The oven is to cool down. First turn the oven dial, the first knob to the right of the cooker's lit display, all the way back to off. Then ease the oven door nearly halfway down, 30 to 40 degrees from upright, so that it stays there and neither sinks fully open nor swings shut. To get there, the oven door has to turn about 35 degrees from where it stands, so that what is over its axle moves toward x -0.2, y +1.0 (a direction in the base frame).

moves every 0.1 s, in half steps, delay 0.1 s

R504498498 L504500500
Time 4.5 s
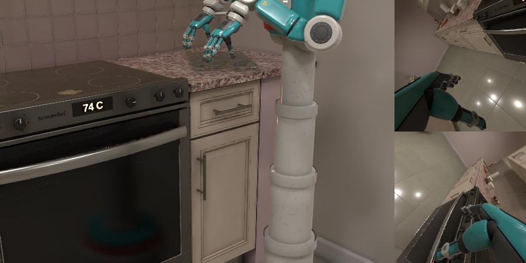C517 R501552638500600500413500451063t510492581i514569582m503570583r492570580l481569568e561514676 L513550574500600500587500549063t510508581i514431582m503430583r492430580l481431568e573535561

R504502500
R502508500e500508500 L502506498e500508500
R502514500e498516502 L502516498e498516500
R502522498e498524502 L502524498e498526500
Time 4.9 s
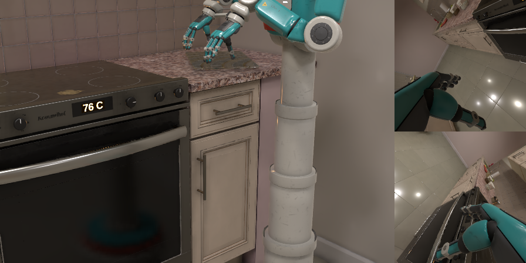C517 R501553638500600500413500451063t510492581i514569582m503570583r492570580l481569568e561515676 L513551574500600500587500549063t510508581i514431582m503430583r492430580l481431568e573535561

R504530498e500530502 L502530500e498532500
R504538500e500536500 L504536500e500538500
R504544500e500540500 L504544498e502542500
R502550498e500544498 L504550498e504544500
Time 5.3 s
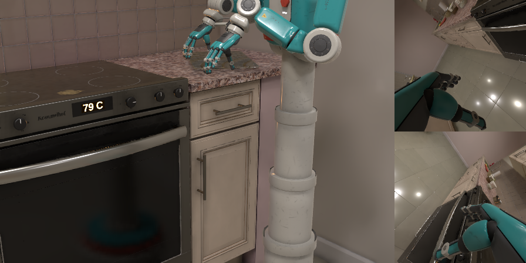C517 R501561638500600500413500451063t510492581i514569582m503570583r492570580l481569568e561521676 L513559574500600500587500549063t510508581i514431582m503430583r492430580l481431568e573542561

R502548498e498544498 L502548500e502544500
R502544498e500542500 L502546500e500542500
R504540500e500540500 L502542500e500542500
R504540500e500540500 L504540498e500542500
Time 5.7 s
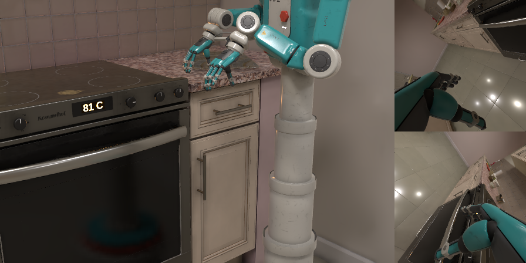C517 R501571638500600500413500451063t510492581i514569582m503570583r492570580l481569568e561530676 L513569574500600500587500549063t510508581i514431582m503430583r492430580l481431568e574551561

R502540500e498540500 L504540498e500542500
R502538498e498540502 L502540498e498542500
R502540498e498540500 L502540500e498542500
R504540500e500540500 L502540500e498542500
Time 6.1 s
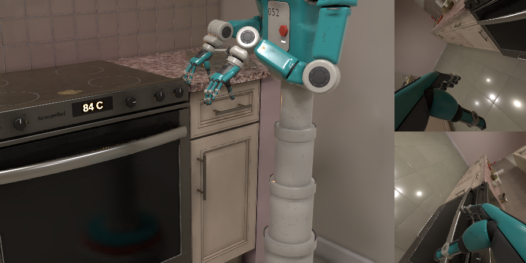C517 R501580638500600500413500451063t510492581i514569582m503570583r492570580l481569568e561539676 L513578574500600500587500549063t510508581i514431582m503430583r492430580l481431568e574560561

R504542500e500540500 L504542500e500542500
R502540498e498540500 L504540498e500542500
R502538498e498540500 L502538498e498542500
R502542500e500540500 L502542500e498542500
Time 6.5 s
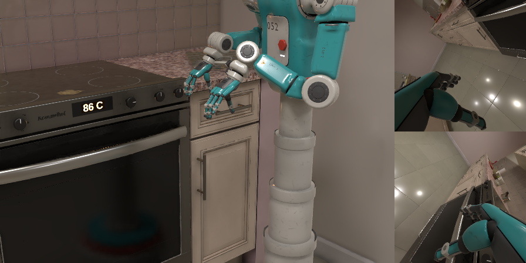C517 R501589638500600500413500451063t510492581i514569582m503570583r492570580l481569568e561547676 L513587574500600500587500549063t510508581i514431582m503430583r492430580l481431568e574569561

R504542500e500540500 L502542500e498542500
R504540498e500540500 L502540500e498542500
R502540498e498540500 L502542498e500542500
R502540500e498540500 L504540498e500542500
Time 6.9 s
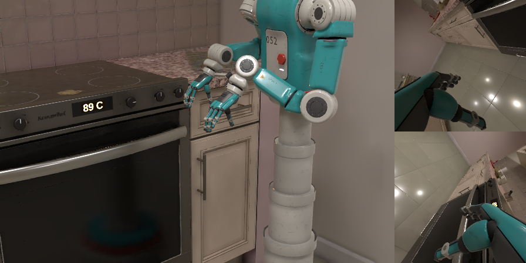C517 R501598638500600500413500451063t510492581i514569582m503570583r492570580l481569568e561556676 L513596574500600500587500549063t510508581i514431582m503430583r492430580l481431568e574578561

R502542500e498540500 L504542500e500544500
R502540500e498540500 L502540500e498544500
R502540498e498540500 L502540500e498544500
R504540498e500540500 L502540500e498544500
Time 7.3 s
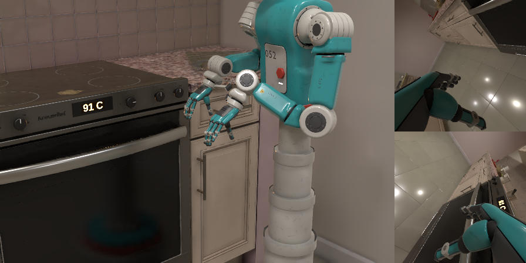C517 R501607638500600500413500451063t510492581i514569582m503570583r492570580l481569568e561564676 L513605574500600500587500549063t510508581i514431582m503430583r492430580l481431568e574588561

R504542500e500540498 L502544500e500544500
R502542500e500540500 L502542498e500542500
R502540500e498538500 L504538498e498542500
R502540500e498540500 L502540500e498542498
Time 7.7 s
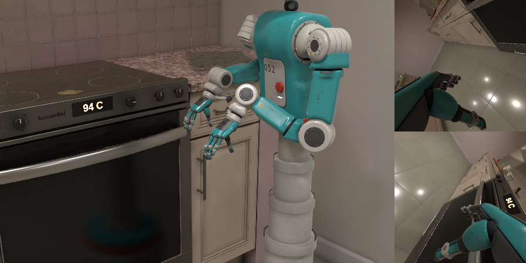C517 R501616638500600500413500451063t510492581i514569582m503570583r492570580l481569568e561573675 L513614574500600500587500549063t510508581i514431582m503430583r492430580l481431568e573597561

R502540500e498538500 L502542500e498542500
R502540500e498538500 L502542498e500542500
R502540500e498538500 L502540498e498542500
R502538498e498538500 L502536500e496542500
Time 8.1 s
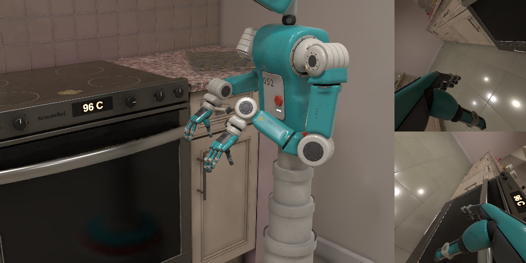C517 R501625638500600500413500451063t510492581i514569582m503570583r492570580l481569568e561581675 L513623574500600500587500549063t510508581i514431582m503430583r492430580l481431568e573606561

R502532498e498534502 L502532500e494542500
R502524500e498528504 L502524500e494538500
R502516500e498518504 L504516500e496526500
R502510500 L502508500e500512500
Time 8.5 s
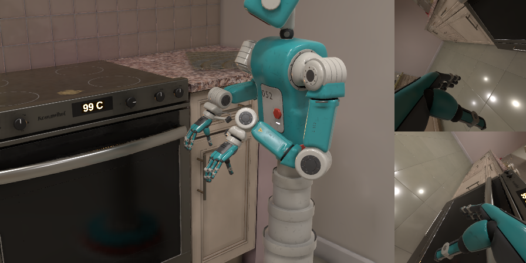C517 R501631638500600500413500451063t510492581i514569582m503570583r492570580l481569568e560588676 L513629574500600500587500549063t510508581i514431582m503430583r492430580l481431568e572615560

L502504498
hold
hold
hold
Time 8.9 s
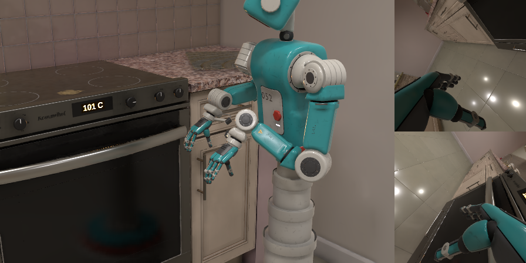C517 R501632638500600500413500451063t510492581i514569582m503570583r492570580l481569568e560589676 L513630574500600500587500549063t510508581i514431582m503430583r492430580l481431568e572616560

R482498491502500502500t500512501i500488501m500488500r500488500l500491504 L506500494
R463496482506502506500 L509500488
R449494477515502517500t500507501i500496501m500501500r500495500l500496502 L515500477
R445490477521504523500t501516499i500493500m500498500r500497500l500497501 L522500467
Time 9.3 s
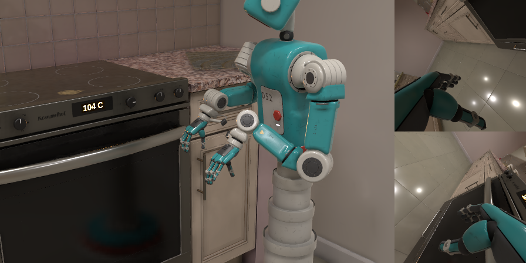C517 R495632636497600503413499451047t510503583i514559583m503560583r492560580l481561571e556592675 L514630573500600500587500549063t510508581i514431582m503430583r492430580l481431568e573616560

R445484481525504527500t500502500i500500499 L529498453
R449482485525504527500t501516498i500492499m500491499 L533500446
R453480489525506527500t500494499i500502499m500497499 L537500442
R456478494525506527500m500499500 L537500440
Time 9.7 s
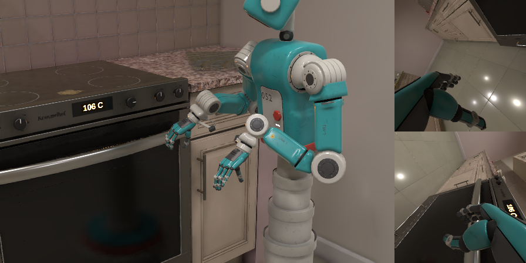C517 R483628633478595521412490453032t511514582i514554583m503557582r492558580l481559572e547602670 L519630562500600500587500549063t510508581i514431582m503430583r492430580l481431568e580615553

R458476498525504527500i500503500 L535500440
R460474500525504527500 L535500440
R464472504525506527500 L537500440e551460451
R468472506525506527500 L537500440
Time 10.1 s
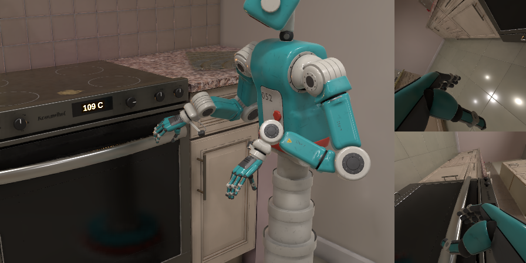C517 R473623633462584539413482454043t510505582i514557583m503557583r492558580l481559572e541606665 L527630549500600500587500549063t510508581i514431582m503430583r492430580l481431568e591610544

R469472510525504527500 L537500440
R469470512525504527500 L537500442
R469470516525504527500 L535498444
R471472518525504527500 L531498448
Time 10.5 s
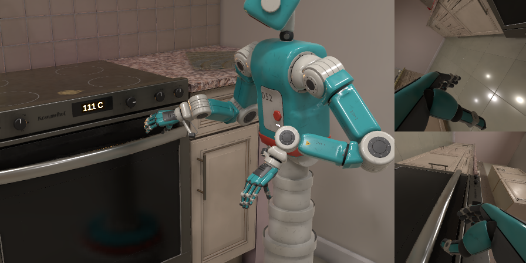C517 R466616636448566554416473453043t510504582i514557583m503557583r492558580l481559572e537608662 L534630537500600500587500549063t510508581i514431582m503430583r492430580l481431568e602599535

R475472521525504527500 L526500457
R477472523525506527500 L520500469
R477472525525506527500e486496505 L513500481
R477474525525504525500 L507500490
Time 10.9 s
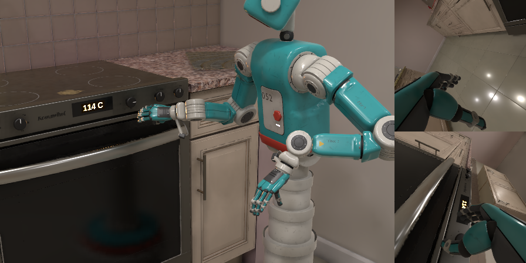C517 R460610640440543567420466450043t510504582i514557583m503557583r492558580l481559572e534608662 L539630528500600500587500549063t510508581i514431582m503430583r492430580l481431568e607589530

R477476527525504525500 L504498498
R478478529525504527500
R478480529525506527500
R478482531523506527500
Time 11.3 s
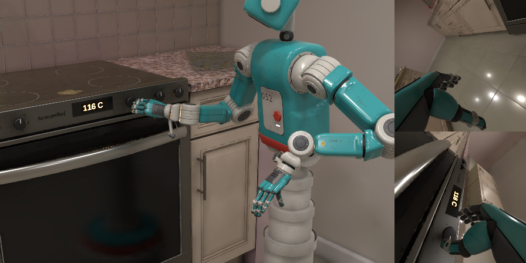C517 R455604646436518575426460446043t510504582i514557583m503557583r492558580l481559572e532607663 L539630527500600500587500549063t510508581i514431582m503430583r492430580l481431568e608588530

R478484533519504521500
R478486533513502513500
R480488531506500506500
R483492525
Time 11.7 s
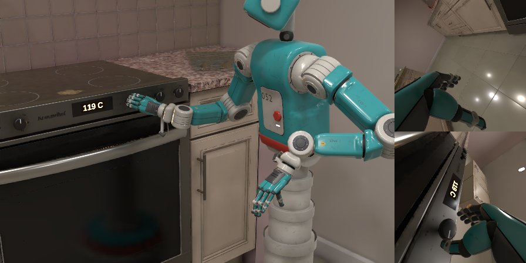C517 R450601653437500577430458443043t510504582i514557583m503557583r492558580l481559572e530605665 L539630527500600500587500549063t510508581i514431582m503430583r492430580l481431568e608588530

R489496517 L502500500
R493498510
R498498506
hold
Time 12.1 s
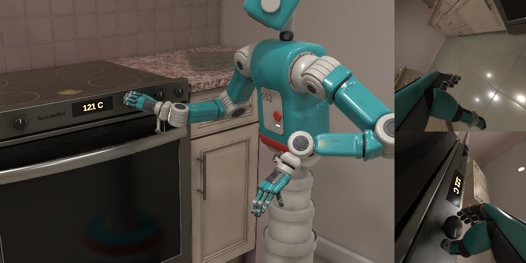C517 R447600656436500577430458442043t510504582i514557583m503557583r492558580l481559572e529604666 L539630527500600500587500549063t510508581i514431582m503430583r492430580l481431568e608588530

hold
hold
hold
hold
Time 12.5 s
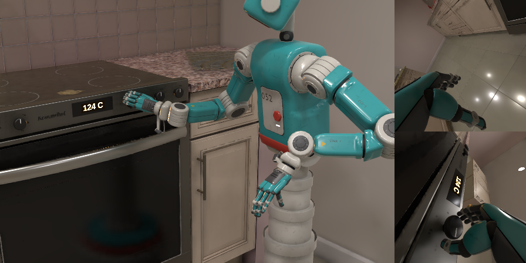C517 R447600656436500577430458442043t510504582i514557583m503557583r492558580l481559572e529604666 L539630527500600500587500549063t510508581i514431582m503430583r492430580l481431568e608588530

R504498500 L504498502
hold
hold
hold
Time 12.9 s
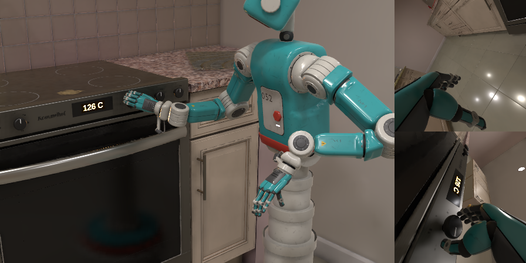C517 R447600656436500577430458442043t510504582i514557583m503557583r492558580l481559572e529604666 L539630527500600500587500549063t510508581i514431582m503430583r492430580l481431568e608588530

Rt500513500i500489500m500488500r500488500l500487500
hold
Rt500512500i500489500m500488500r500488500l501489500
Rt500506499i500495499m500498499r500496500l501498500
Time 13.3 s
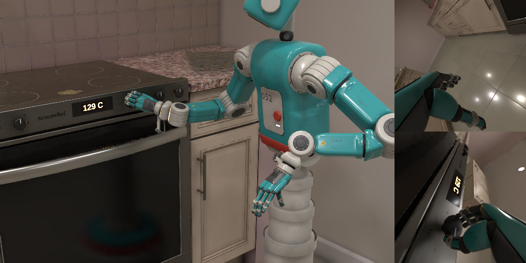C517 R447600656436500577430458442029t510511582i514551583m502550584r492547581l481547572e529604666 L539630527500600500587500549063t510508581i514431582m503430583r492430580l481431568e608588530

Rt502522493i499488496m500494497
R502500504t504534484i499480493m501490495
R502500502506500494500t504537480i499478492m501488495
R500498502517500481500i499476491m501486495r500498499l500498500
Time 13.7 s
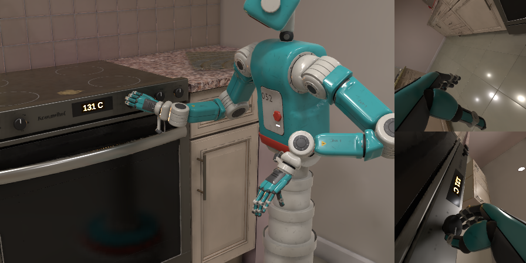C517 R447600656436500577430458442026t510514582i514551583m502550583r492545581l482546572e529604666 L540630527500600500587500549063t510508581i514431582m503430583r492430580l481431568e608588530

R500498502530500464500t504535481i500475491e484468529
R500498502545500446500r500498500
R500500502553500437500
R500500502556500433500t499535480e450428533
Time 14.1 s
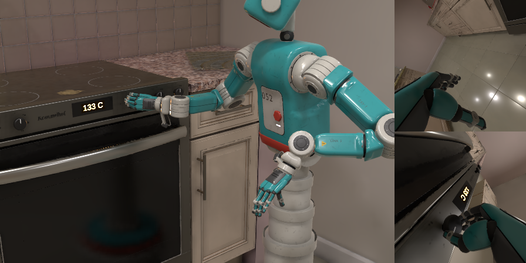C517 R447600656437500577423496437025t515515582i509550582m501549583r492543580l482544572e526598672 L540630527500600500587500549063t510508581i514431582m503430583r492430580l481431568e608588530

R500500502556500433500
R500500502556500433500t497534481
R500500502556500433500
R500500504556500433500
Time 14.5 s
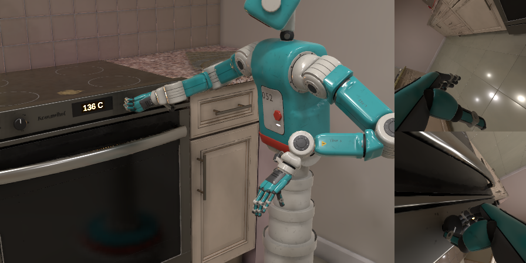C517 R447600656437500578436556448025t514515582i510550582m501549583r492542580l482544572e516584677 L540630527500600500587500549063t510508581i514431582m503430583r492430580l481431568e608588530

R502500504551500439500t497535481
R500500502543500446500
R500500502532500458500
R500500502524500471500
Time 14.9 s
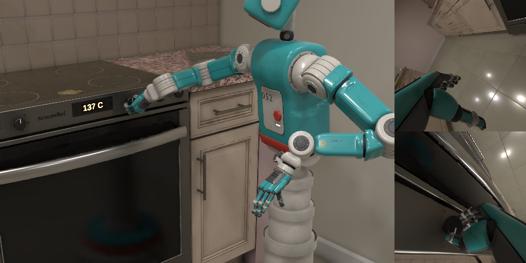C517 R447600656437500578468591474026t511514582i510550582m502549583r492542580l482544572e507580673 L539630527500600500587500549063t510508581i514431582m503430583r492430580l481431568e608588530

R500500502515500483500
R500500502506500492500
hold
Rt499535481i503474491
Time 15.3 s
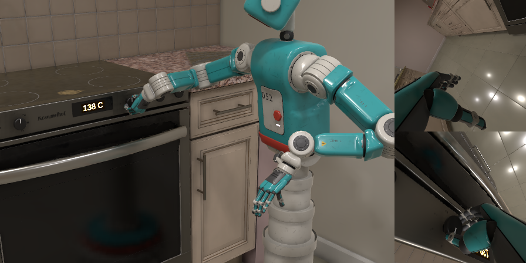C517 R447600656437500577478596482026t510514582i510550582m501549583r492542580l482544572e505582670 L539630527500600500587500549063t510508581i514431582m503430583r492430580l481431568e608588530

hold
Rt497520493i501486497m501493498
Rt499500500i496500500m499500500
Rt499498500i496502500m499502500r500502500l500502500
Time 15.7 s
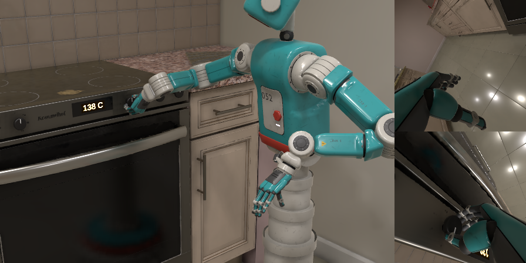C517 R447600656437500577478596482026t511514582i513550583m502549583r492542581l482544572e505582670 L539630527500600500587500549063t510508581i514431582m503430583r492430580l481431568e608588530

Rt499497500i498504500m500505500r500505500l500505500
Rt499489499i499510499m501511499r500512500l500512500
Rt499485499i502513499m501512499r500516500l499516499
Rt499490500i503507500m501506500r500513500l500512498
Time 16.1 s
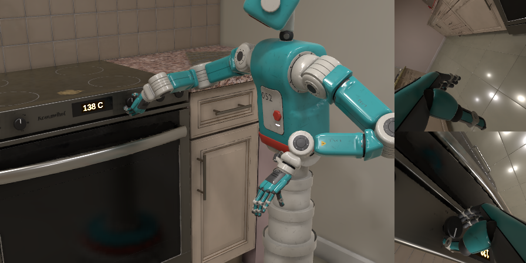C517 R447600656437500577478596482043t511505582i510558583m501558583r492551581l482553573e505582670 L539630527500600500587500549063t510508581i514431582m503430583r492430580l481431568e608588530

Rt500498500i503500500
R506498496
R513500489i501498500
R521502477496498494500
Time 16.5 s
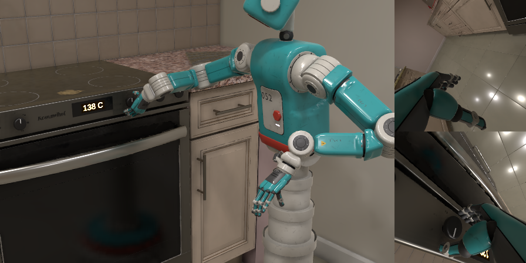C517 R448600656437500577478596482051t510500582i513561582m502561583r492561581l482562571e505582670 L539630527500600500587500549063t510508581i514431582m503430583r492430580l481431568e608588530

R528504465491496483500
R528508463483494477500
R522514467481494473500
R515516473480494469500
